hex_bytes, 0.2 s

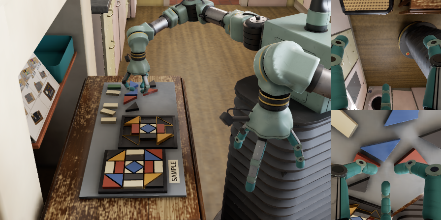R -102 806 1480, 1 100 0, 100 -1 9, 35, tips 0 -26 132, 22 12 133, -22 13 132. L 218 547 680, 0 100 0, -51 0 86, 142, tips 0 82 147, 71 -41 147, -71 -41 147. Base. Camera 1600, 1 52 85, 100 -1 0

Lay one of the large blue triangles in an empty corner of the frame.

A5D77B8308027F884BC12800800800800800800800800800800800800800800800000800800800800800800800800800800800800
